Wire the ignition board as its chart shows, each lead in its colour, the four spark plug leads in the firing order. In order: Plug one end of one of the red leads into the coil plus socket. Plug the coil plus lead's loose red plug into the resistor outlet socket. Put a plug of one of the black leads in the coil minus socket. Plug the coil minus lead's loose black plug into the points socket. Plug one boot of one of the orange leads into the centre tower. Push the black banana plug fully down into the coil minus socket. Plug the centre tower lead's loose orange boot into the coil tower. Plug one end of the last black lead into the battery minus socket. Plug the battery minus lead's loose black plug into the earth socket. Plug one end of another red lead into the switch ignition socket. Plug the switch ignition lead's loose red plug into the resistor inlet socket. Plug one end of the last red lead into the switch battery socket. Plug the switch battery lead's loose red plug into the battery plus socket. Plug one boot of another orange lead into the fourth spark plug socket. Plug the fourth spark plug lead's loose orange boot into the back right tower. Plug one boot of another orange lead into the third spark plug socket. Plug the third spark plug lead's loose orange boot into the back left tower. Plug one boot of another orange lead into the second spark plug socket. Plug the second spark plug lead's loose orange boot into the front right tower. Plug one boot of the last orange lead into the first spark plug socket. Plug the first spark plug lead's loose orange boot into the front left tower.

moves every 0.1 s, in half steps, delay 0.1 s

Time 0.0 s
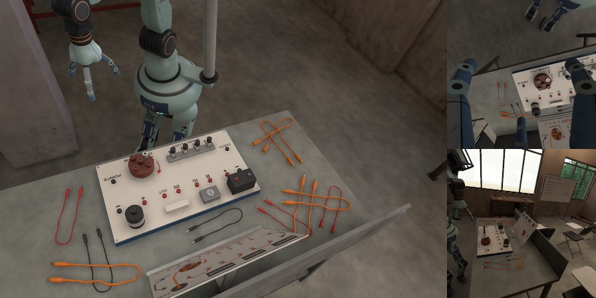C551 R414672454500600501594500467142t500418647i571541647m429541647e452590529

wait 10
R500504500
R500516500e500516500
R502530501e500532500
R502540504e500544500
R500544503500500500500e500544500
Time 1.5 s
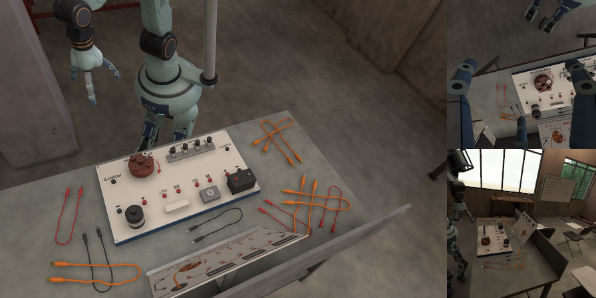C551 R414677454501600501594500467142t500418647i571541647m429541647e452593528

R498548499e500544497
R498542496e500542500
R500538497e502540501
R500538500e502540501
R500538500e502540501
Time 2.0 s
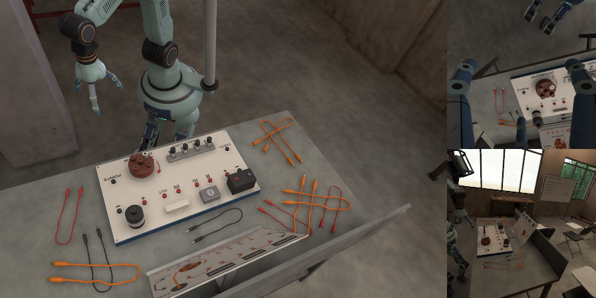C551 R414689454501600501594500467142t500418647i571541647m429541647e452605528

R500542500e500540500
R500542500e500538500
R500540500e500538500
R500538500e500538500
R500540500e500538500
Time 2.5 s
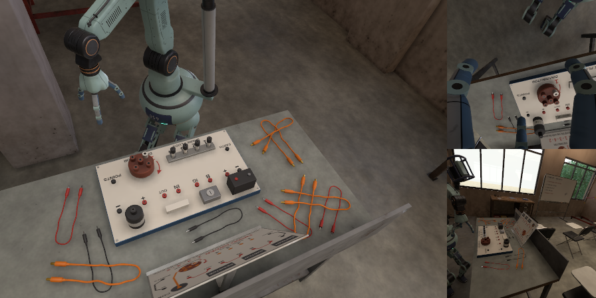C551 R414700454501600501594500467142t500418647i571541647m429541647e452616528

R500540497e501538498
R500536497e502540501
R500524500e504540505
R500510503
hold
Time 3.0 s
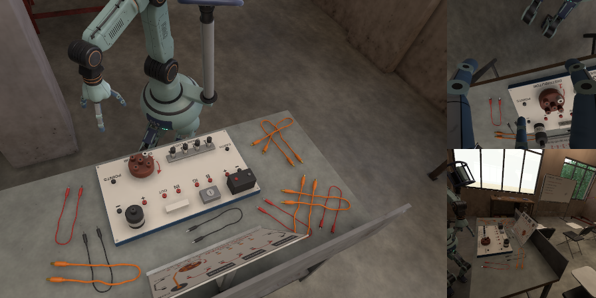C551 R414709454501600501594500467142t500418647i571541647m429541647e452627528

hold
R500504500500500500500
hold
Rt500501500i499500500m501500500
R500500500500506500500t500504501i495497502m505497502
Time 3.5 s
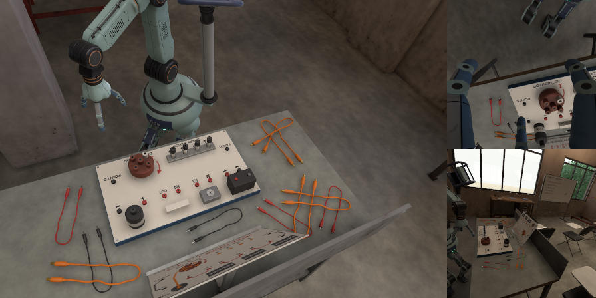C551 R414709454501600501594500467142t500418647i571541647m429541647e452627528

R500500500500512500500t500501500i499500500m501500500
R500498500500524500500t500508503i489494504m511494504
R500498500500536500500t500500499i501501499m499501499
R500496500500548500500t500502499i499499499m501499499
R500494500500560500500t500503498i500499497m500499497
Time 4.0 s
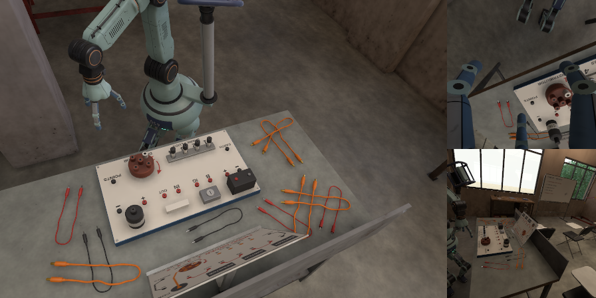C551 R414708454501600501584500446136t500423648i565538649m435538649e453627529

R500494500500564500500t500506501i496497501m504497501
R500494497500564500500t500520503i475486503m525486503
R500494497500566500500t500505499i495498499m505498499
R500494500500566500500t500505501i492496501m508496501
R500494500500566500500t500490498i508505497m492505497
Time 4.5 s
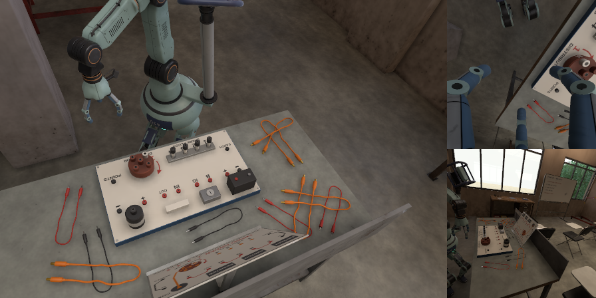C551 R414707454501600501537500407107t500436648i552530649m448530649e453627529

R500494500500566500500t500505499i500499498m500499498
R500494500500566500500t500510498i496497498m504497498
R500492500500566500500t500509500i494496500m506496500
R500492500500566500500t500522499i474485498m526485498
R500494500500566500500t500503500i495498500m505498500
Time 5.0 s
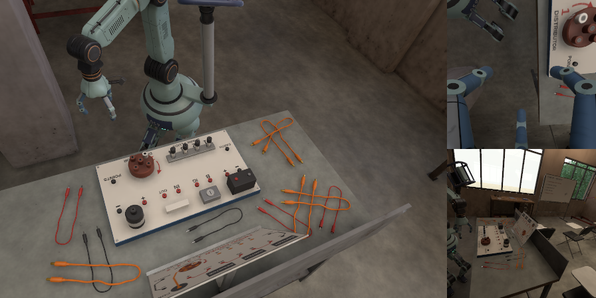C551 R414705454500600501475501403098t500443647i549528647m451528647e453627529

R500494500500566500500t500503499i497499499m503499499
R500494500500566500500t500494500i496498499m504498499
R500494500500566500500t500510499i476486493m524486493
R500494500500566500500t500506500i496497497m504497497
R500492500500566500500t500510496i501500498m499500498
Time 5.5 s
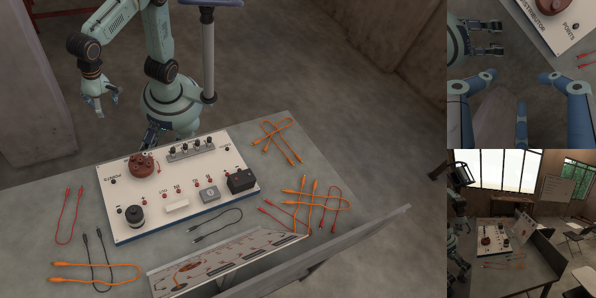C551 R414703454500600501423501437058t500453647i528516644m472516644e453627529

R500492500500568500500t500513498i492495494m508495494
R500494500500566500500t500504496i500500494m500500494
R500494500499566502500t500503494i499500492m501500492
R500494500499568502500t500505490
R500492500500566500500t500505492i500500495m500500495
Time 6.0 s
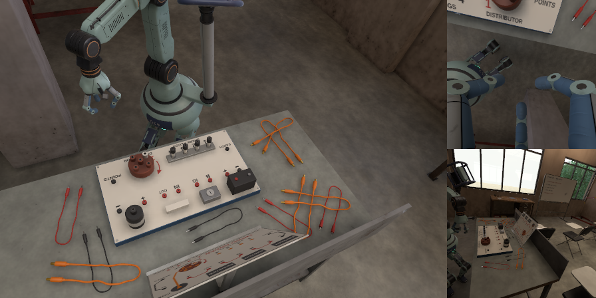C551 R414701454500600501400500496051t500463640i528516636m472516636e453627530

R500492500498564499500t500508494i497498497m503498497
R500494500498564499500t500506498
R500494500500560500500t500506499i496497500m504497500
R500496500500550500500t500504500i496498500m504498500
R500498500500536500500t500504500i496498500m504498500
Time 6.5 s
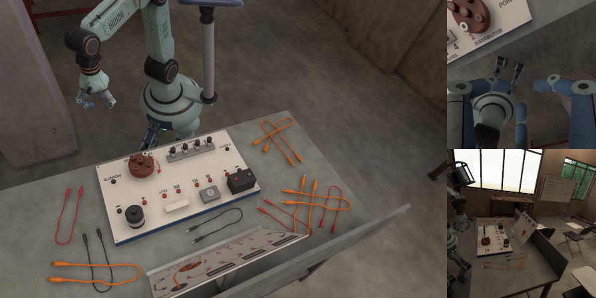C551 R414699454500600500415500552039t500474633i524514633m476514633e453627530

R500498500500524500500i496498500m504498500
R500498500500512500500t500509496i492495495m508495495
Rt500499500i500499500m501500500
Rt500502498i494497497m506497497
R500500500500500500500t500497502i502501503m498501503
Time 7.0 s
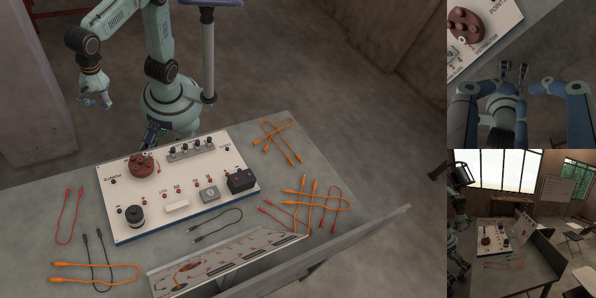C551 R414699454500600500424500565026t500479631i518510631m482511631e453627530

Ri501501502m498501502
B500499501
B501496504
B502493508
B503489513
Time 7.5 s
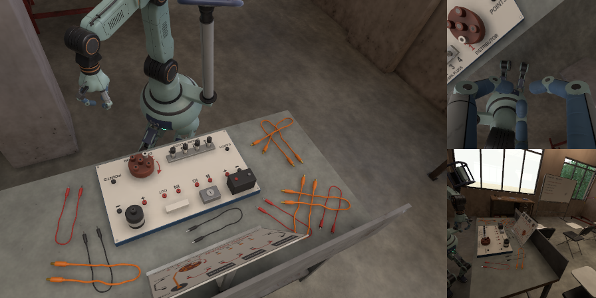C551 R414698454500600500423500564029t500478633i519511633m481511633e453627530

B503486517
B504483520
B505480523
B505477526
B506474530
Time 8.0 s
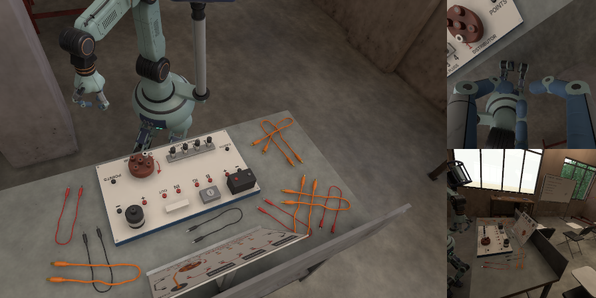C551 R410698452500600500419500558029t500478633i519511633m480511633e444627531

B507472532
B508470535
B508468537
B509466539
B509465542
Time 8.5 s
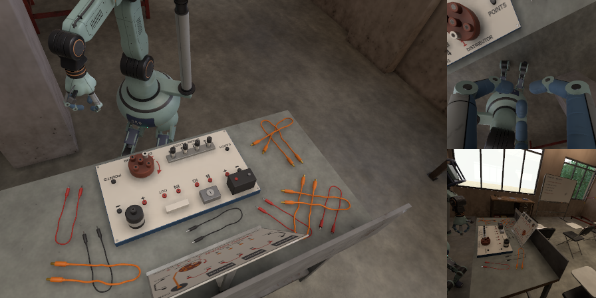C551 R404698448500600500412500547029t500478633i519511633m480511633e428627531

B510464543
B510463543
B510462544
B510462545
B510462544
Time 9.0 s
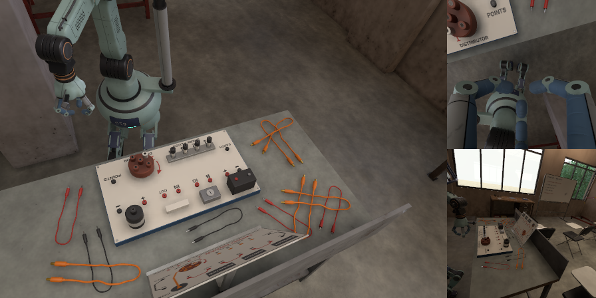C551 R397698442500600500405500532029t500478633i519511633m480511633e407627528

B510462544
B509464543
B509465542
B509465540
B509466539
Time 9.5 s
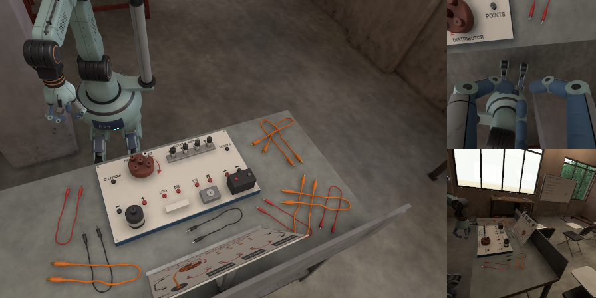C551 R391698436500600500401500516029t500478633i519511633m480511633e387627522

B508469537
B507471534
B506473532
B506475529
B506478525
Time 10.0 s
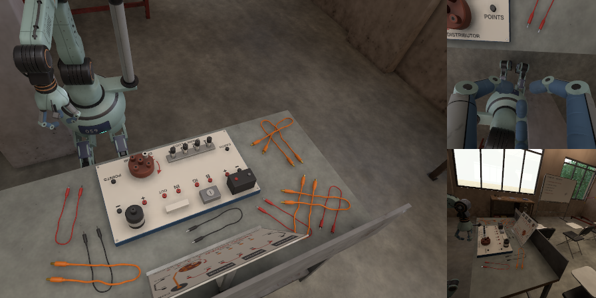C551 R387699429500600500400500502029t500478633i519511633m480511633e371627514

B505481522
B504484518
B503487515
B502491511
B501494507
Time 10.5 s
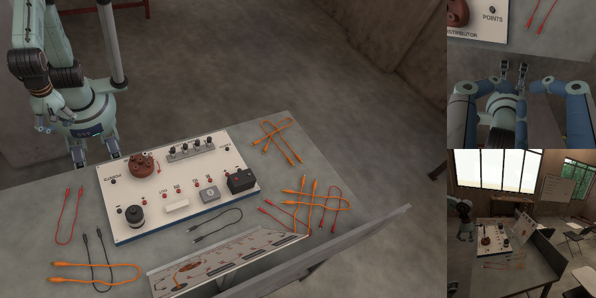C551 R386699425500600500400500495029t500478633i519511633m480511633e363627508

hold
hold
hold
hold
hold
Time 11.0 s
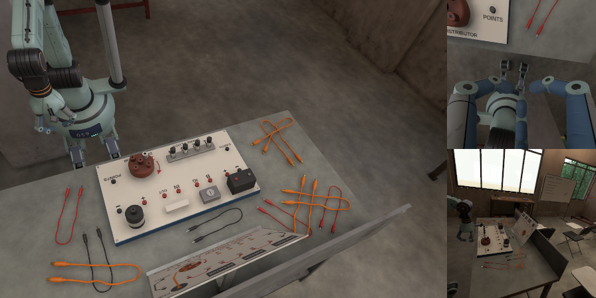C551 R386699425500600500400500494029t500478633i519511633m480511633e361627508

R503494490496500499500
R510488477491500498500
R516486462488498496500
R521490446486498495500
R526508435488500496500
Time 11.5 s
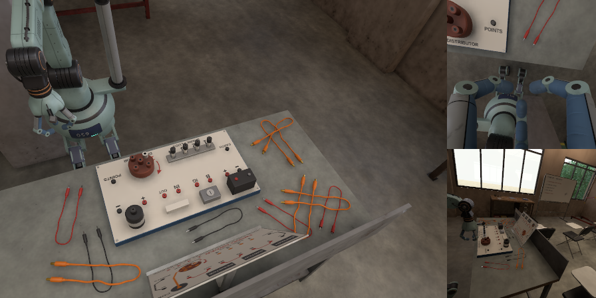C551 R388696419502600493400502493029t500478633i519511633m480511633e362627506

R528530433490500497500
R522560441496498499500
R518584453503498500500
R515602464506500502500
R511612468508500503500
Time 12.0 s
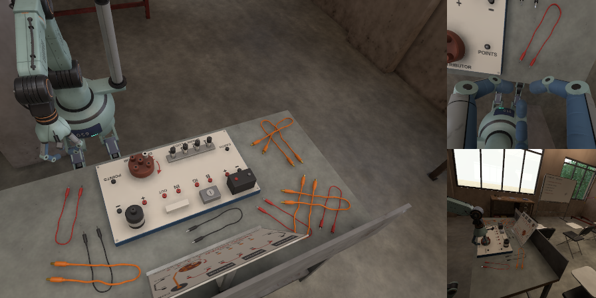C551 R394711403503600491400503493029t500478633i519511633m480511633e366630491

R510614473510500503500
R509612474509500502500
R510598477506500502500
R508578483503500502500
R504556488502500501500
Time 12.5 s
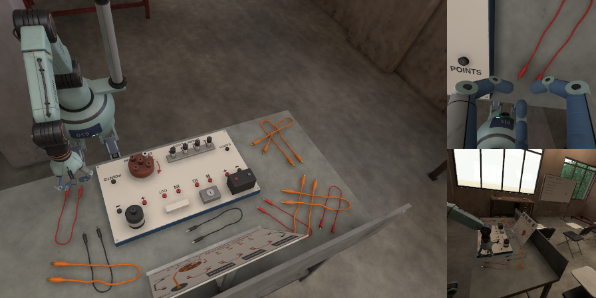C551 R397740396500600499400500493029t500478633i519511633m480511633e373639472

R503534492502500501500
R501516496
hold
R500500500
hold
R500502500
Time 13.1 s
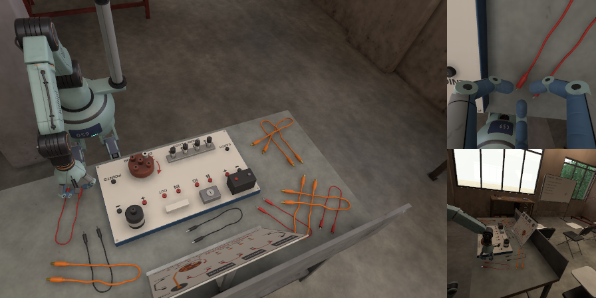C551 R398747394500600500400500493029t500478633i519511633m480511633e374642466

R496518499
R491536498500498500500
R491546498
R491548498500498500500
R493536500
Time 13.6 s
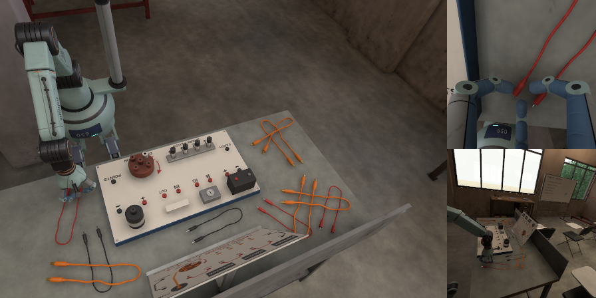C551 R396755394500600500400500492029t500478633i519511633m480511633e375644464

R497520500t500501500m501499500
R500510500t500503499i497498499m503498499
Rt500505500i496498500m504498500
R500502500t500505500i496498500m504498500
R500504500i496498500m504498500
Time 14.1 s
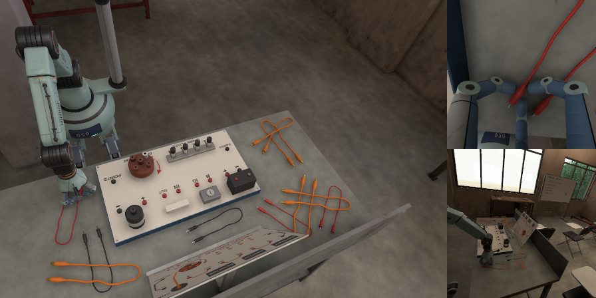C551 R395759394500600500400500491022t500482632i516510632m483510632e375646461

Rt500503500i496498500m504497500
R500504500t500503500i496498500m504497500
Rt500498500i496497500m499500500
Rt500500499i499499499m501499499
Rt500502499i498498498m503498498
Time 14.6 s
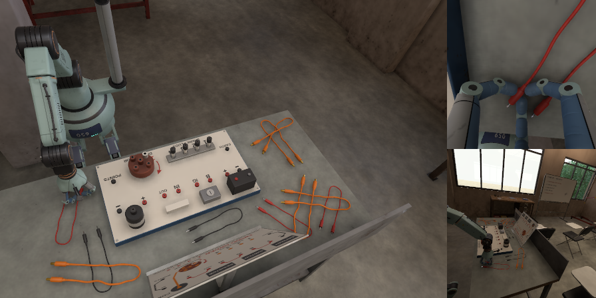C551 R395759394500600500400500491015t500483632i511507632m486508632e375646461

R500504500t500505498i496497497m506496497
hold
hold
hold
Rm502496499
hold
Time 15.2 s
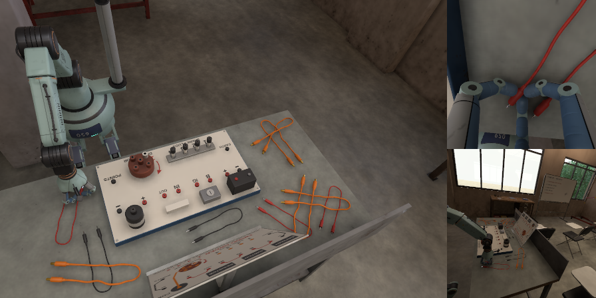C551 R396760394500600500400500491011t500485631i510507631m490507631e375646461

R500502500
R500496500
R500488500
R500482500t500505498i499496499
R500480500
